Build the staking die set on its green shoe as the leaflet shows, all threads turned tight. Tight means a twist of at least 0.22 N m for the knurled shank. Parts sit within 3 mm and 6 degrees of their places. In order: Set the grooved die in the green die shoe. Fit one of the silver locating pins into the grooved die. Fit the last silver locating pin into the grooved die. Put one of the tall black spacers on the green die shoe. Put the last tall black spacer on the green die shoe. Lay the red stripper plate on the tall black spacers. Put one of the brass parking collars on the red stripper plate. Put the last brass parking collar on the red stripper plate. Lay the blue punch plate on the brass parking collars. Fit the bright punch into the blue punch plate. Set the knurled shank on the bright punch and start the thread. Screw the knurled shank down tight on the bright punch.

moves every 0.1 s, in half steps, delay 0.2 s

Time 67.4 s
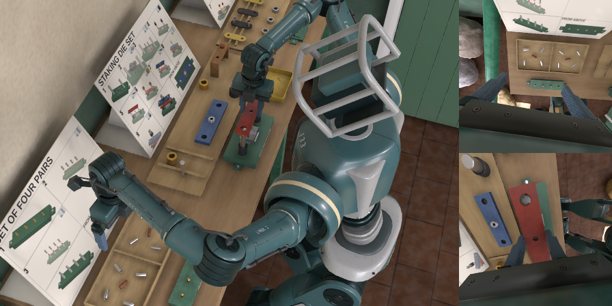C550 R520868594499600500595501467040e574804647 L440833469501600500546500589110e498786422

R500508500
R500508500
R500508500
R500512498
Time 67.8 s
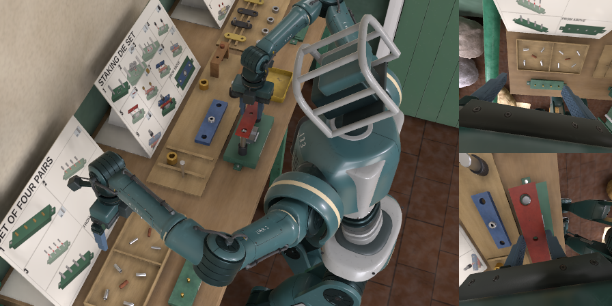C550 R520870594499600500595501468040e574805647 L440833469501600499546500589110e498786422

R500518498
R500532500
R500542500
R500542500
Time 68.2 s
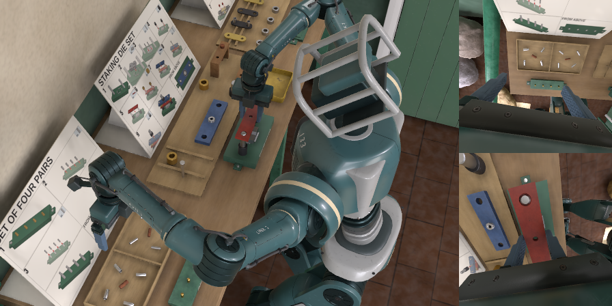C550 R520875594499600500595501468040e573807647 L440833469501600500546500589110e498786422

R500536500
R502524500
R502514500
hold
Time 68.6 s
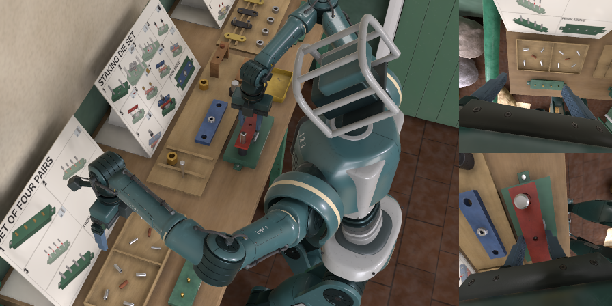C550 R520884594499600500595501468040e571812647 L440833469501600499546500589110e498786422

R500500500
hold
hold
R500502500500500500514
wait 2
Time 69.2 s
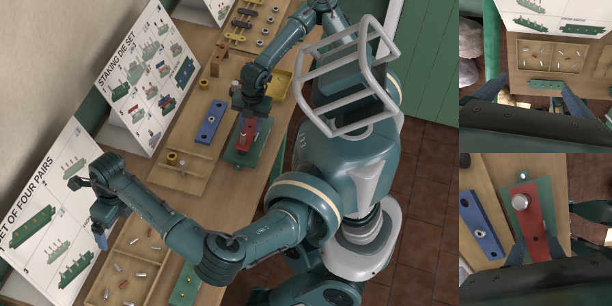C550 R520884594499600500595501468040e571812647 L440833469501600500546500589110e498786422

hold
hold
hold
R500482500
R496460498
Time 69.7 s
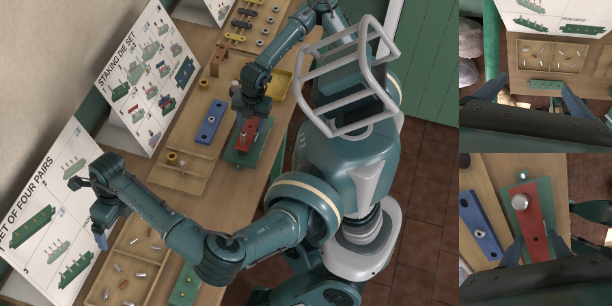C550 R520885594499600500595501468054e571812647 L440833469501600500546500589110e498786422

R481440494e493466493
R465432487500500500496e476458482
R437446476e449468471
R416470468
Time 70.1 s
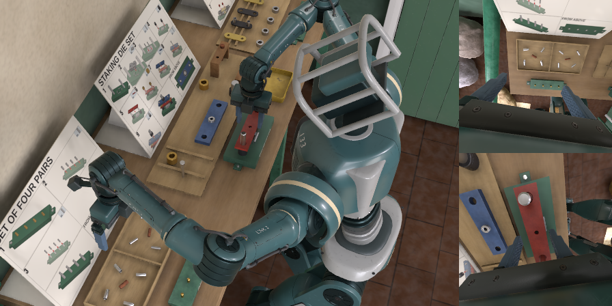C550 R518875593499600500595501468054e569806645 L440833469501600499546500589110e498786422

R404492463
R404506461
R404512461500500500500
R402514463
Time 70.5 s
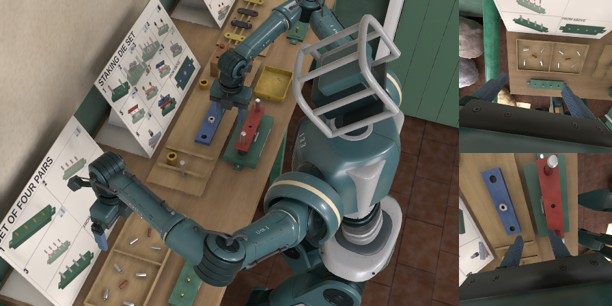C550 R500869586500600500595500468050e552805635 L440833469501600499546500589110e498786422

R402514463
R404516463
R416520468
R431524473
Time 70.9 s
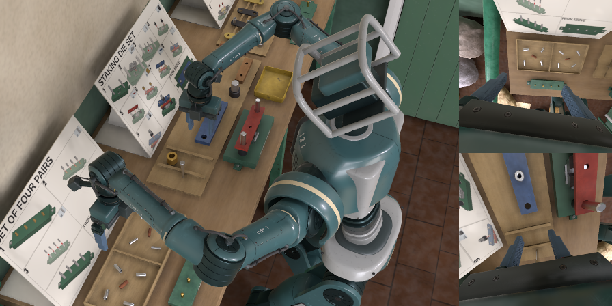C550 R479872578500600500595499468050e536809621 L440833469501600499546500589110e498786422

R444536479
R456548486
R475548492
R492540497
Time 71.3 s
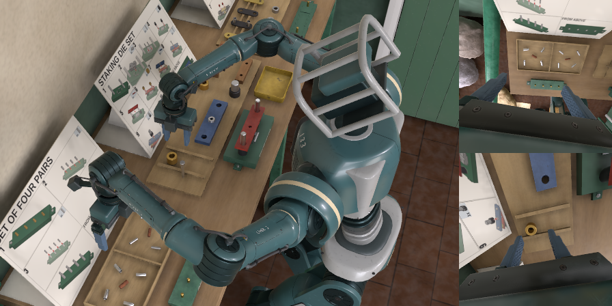C550 R465878572500600499595499468050e528815609 L440833469501600499546500589110e498786422

R500522500
hold
hold
R500514500
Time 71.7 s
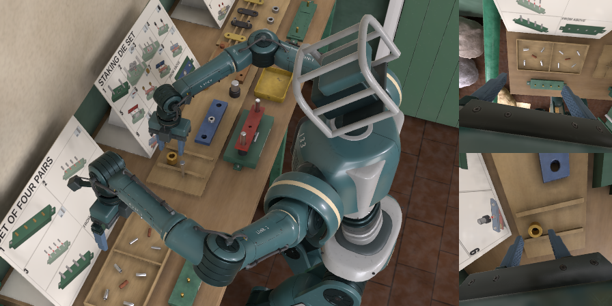C550 R463885572500600500595500468050e527818608 L440833469501600499546500589110e498786422

R500528500
R500538500
R500538500
R500530500
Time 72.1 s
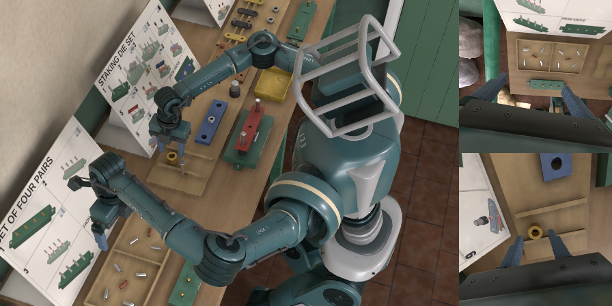C550 R463889572500600500595500468050e527821608 L440833469501600500546500589110e498786422

R500520502
R500510500
R500504500
hold
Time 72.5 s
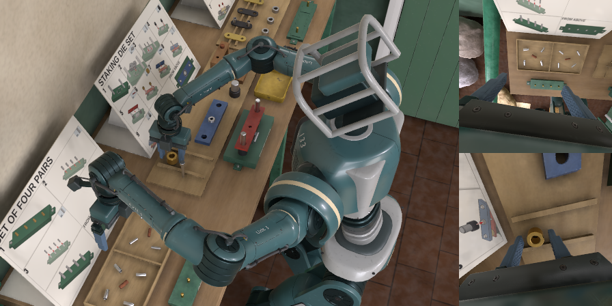C550 R463895572500600500595500468050e527823607 L440833469501600500546500589110e498786422

R500500500500500500460
R500500500500500500460
R500500500500500500460
R500500500500500500464
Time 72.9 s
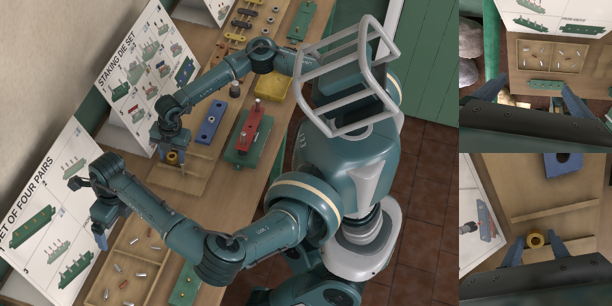C550 R463895572500600500595500468040e527823607 L440833469501600500546500589110e498786422

hold
hold
hold
hold
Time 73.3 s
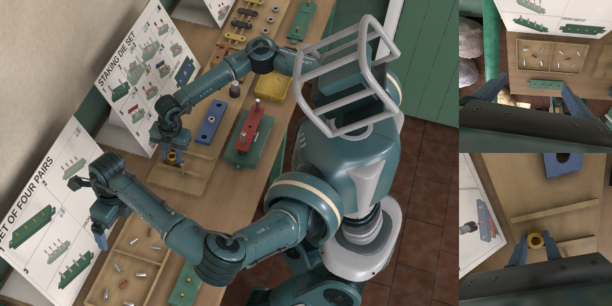C550 R463895572500600500595500468031e527823607 L440833469501600500546500589110e498786422

R500482500
R504464502
R522444504
R543432506e524446540
R565434508
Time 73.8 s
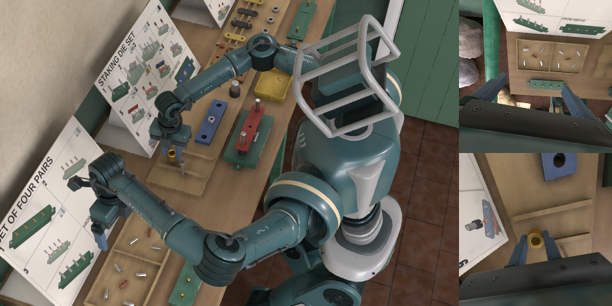C550 R464888572500600500595500468031e528819610 L440833469501600500546500589110e498786422

R581444508
R589452509
R592456511
R594460511
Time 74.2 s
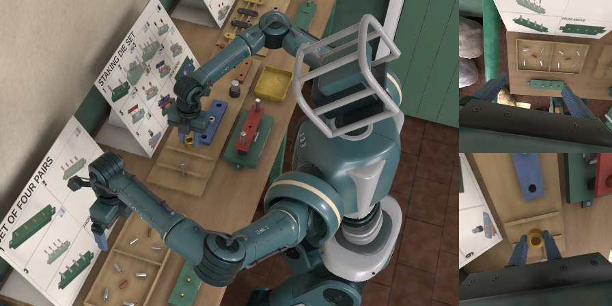C550 R481876574499600500595501468031e537808622 L440833469501600500546500589110e498786422

R594460511
R590462511
R585468510
R575476509
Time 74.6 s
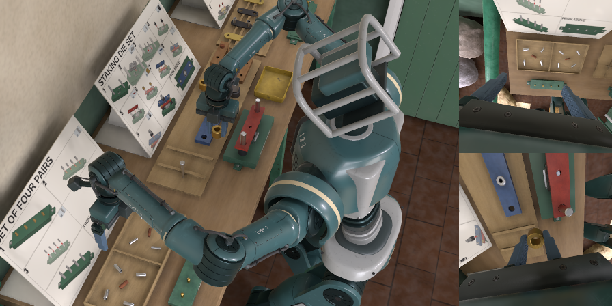C550 R500867576499600500595501468031e550802633 L440833469501600500546500589110e498786422

R563486506e540484522
R541504504
R520514502
R508512501
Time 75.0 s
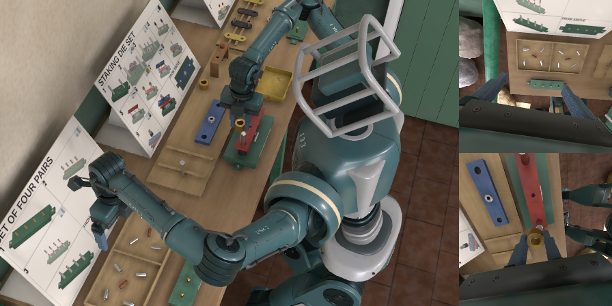C550 R514864578499600500595501468031e558800638 L440833469501600500546500589110e498786422

R502504500
hold
hold
R498504500
R500508500498500502500
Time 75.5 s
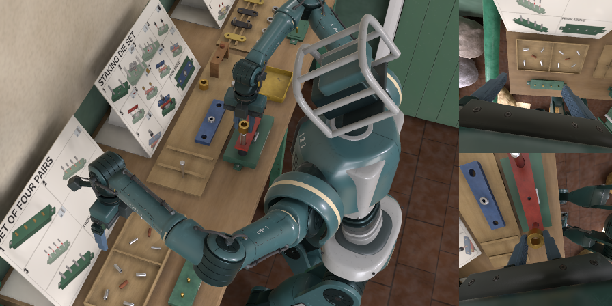C550 R515866578500600500595500468031e558800638 L440833469501600500546500589110e498786422

R500510500
R500510500
R500510500
R500510500
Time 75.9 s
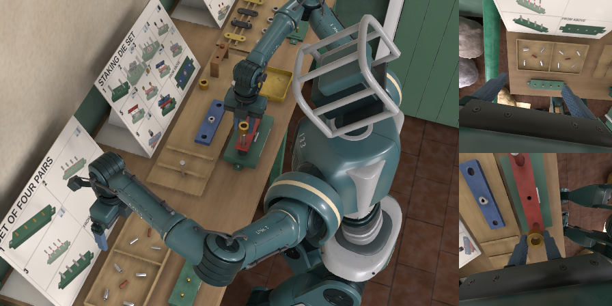C550 R515868578499600499595501468031e558802639 L440833469501600500546500589110e498786422

R500514500
R502518500
R500530500
R500540500
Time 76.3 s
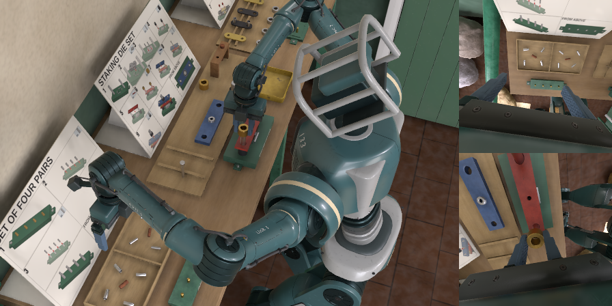C550 R515871578499600499595501468031e558803639 L440833469501600500546500589110e498786422

R500538500
R500530500
R500522500
R500514500
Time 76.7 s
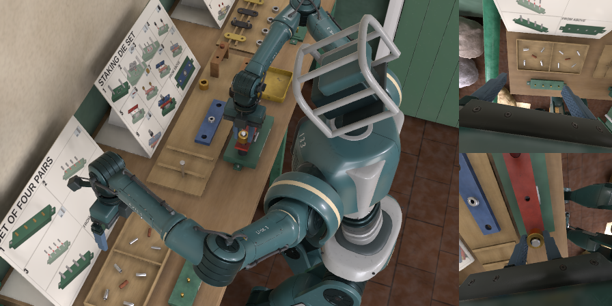C550 R515878578499600499595501468031e556808639 L440833469501600500546500589110e498786422

R500506500
hold
hold
R500504500500500500516
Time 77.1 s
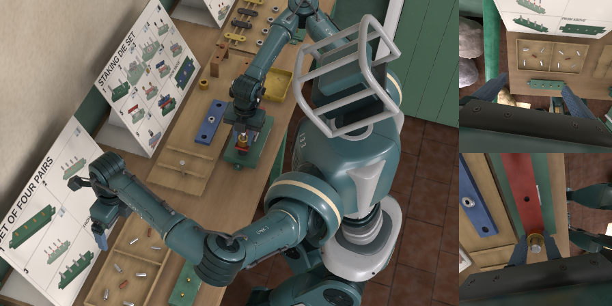C550 R515881578499600499595501468031e556808639 L440833469501600500546500589110e498786422

hold
hold
hold
hold
hold
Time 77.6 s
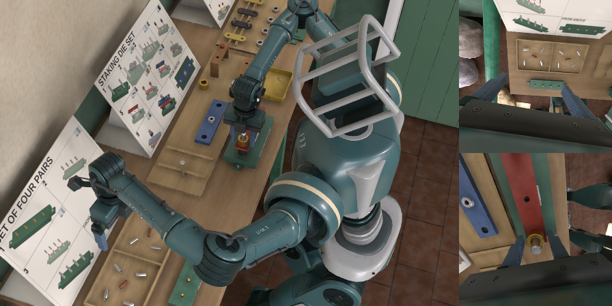C550 R515881578499600499595501468047e556809639 L440833469501600500546500589110e498786422

R500482500
R500462500
R498440504e514464501
R495426511500500500504
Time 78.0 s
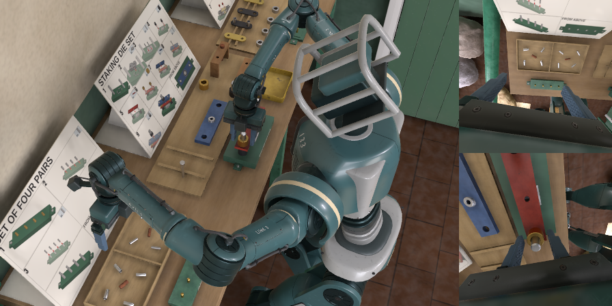C550 R515877578499600499595501468047e557807639 L440833469501600500546500589110e498786422

R485438534
R475460557
R467488578
R462508588
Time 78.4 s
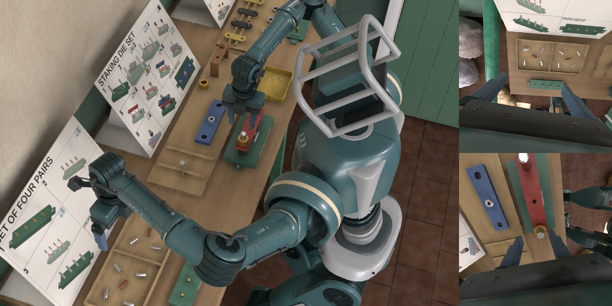C550 R512865584499600499595501468051e562801641 L440833469501600500546500589110e498786422

R461520592
R461524592
R461524592502500498500
R461524592e502514504
